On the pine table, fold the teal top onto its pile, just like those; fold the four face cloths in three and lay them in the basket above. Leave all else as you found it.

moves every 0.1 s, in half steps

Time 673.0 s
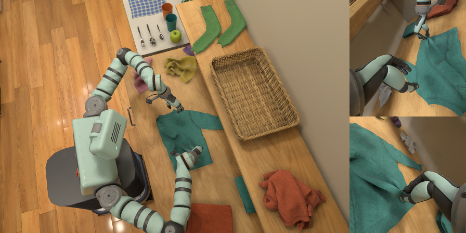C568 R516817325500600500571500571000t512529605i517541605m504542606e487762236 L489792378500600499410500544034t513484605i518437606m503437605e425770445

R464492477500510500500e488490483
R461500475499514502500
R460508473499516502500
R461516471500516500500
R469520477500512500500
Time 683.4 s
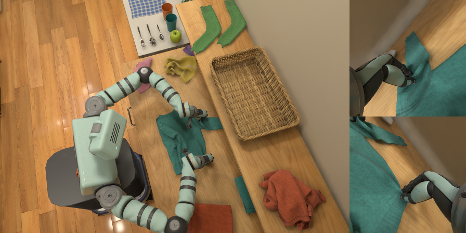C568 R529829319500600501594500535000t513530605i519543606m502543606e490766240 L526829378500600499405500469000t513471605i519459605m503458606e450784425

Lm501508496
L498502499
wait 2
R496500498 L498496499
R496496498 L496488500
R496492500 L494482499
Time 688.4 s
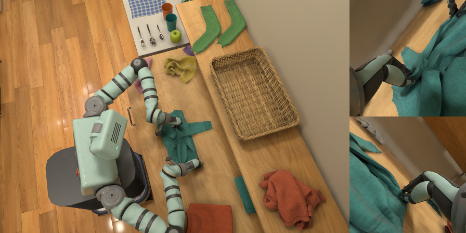C568 R520827316541590516584456531000t512531605i519542605m502540605e487773231 L492823366505600500402505482000t512470605i517457606m505458606e443775433

R494496499497500505500t501510496i498497498m501503499 L494496499t501492497i501501499m499495499
R492496498497500507500t500496499i500512501m500513500 L490496498t500509499i500484500m499483500
R492496498498500508500t500490500i500516501m500516500e498486504 L490498498t500517499i500478500m500480500
R494494499498500508500t501489500i500518500m501515500 L490498498t500519500i499478499m500483500
R494494499497500507500i499509499m501507500 L490496498t500511500i499488499m500490499
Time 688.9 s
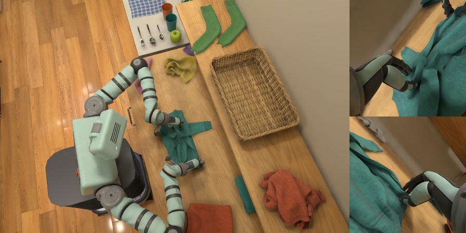C568 R518827315535593514587462532019t512523605i518556606m503556605e487770231 L490822365505600500402505482032t513483605i518438606m503438606e443774433

R492496498496500509500t500497500i499502499 L490498498i499496500
R492494498496500509500 L493498497
R494494499497500505500i500499500 L493496497
L494496499
R497496501499500502500t500501500
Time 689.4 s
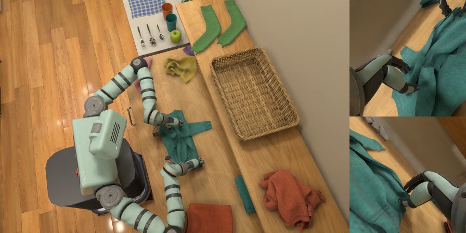C568 R517827315529595511589469533025t512520604i517558606m504558605e486768231 L488823365505600500402505482041t513487605i518434606m503434605e443774433

hold
hold
hold
hold
R498492499497500505500 L496486498499500502500
R498486499495500511500 L496478498498500504500
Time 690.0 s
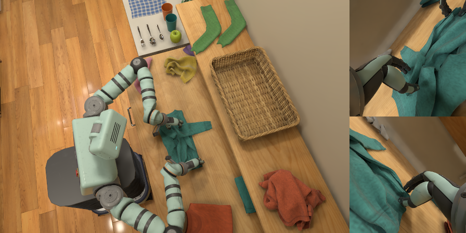C568 R517826315527596510590471533024t513521604i517558606m504558605e486768231 L488822365504600500402504482041t513488605i518434606m503434605e443773433

R498480499494502513500 L496474498500500504500
R498478499495500515500 L496472498500500504500
R498478499495500515500 L498472499498500504500
R500478500493500515500 L500474500498500504500
R504480500494500513500 L509476500499504502500
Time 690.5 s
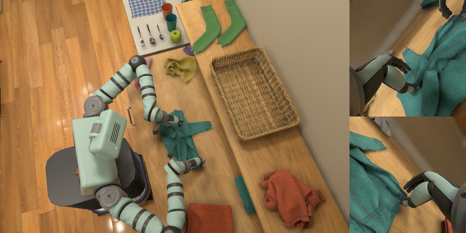C568 R516822314513599505593486534024t513521604i517558606m504558605e485762231 L488815364500600499402500482041t513488605i518434606m503434605e442769432

R506480501497500512500 L522480501500508500500
R511478501497500512500 L536482503500512500500
R514478502495500511500 L548482505500514500500
R516482503496500509500 L557484506501518498500
R519484502497500505500 L561486506501520498500
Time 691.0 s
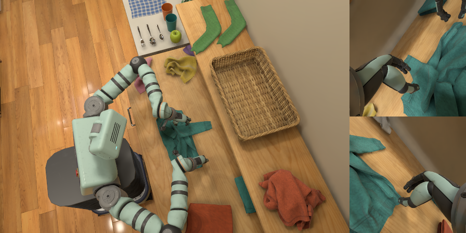C568 R519817315503600502594496535024t513521604i517558606m504558605e485759233 L498811365499600499400499493041t513488605i518434606m503434605e443771432

R519486502498500504500 L561490506500520500500
R515486500498500504500 L555492505499516497500
R508490502 L531494503499510497500
hold
hold
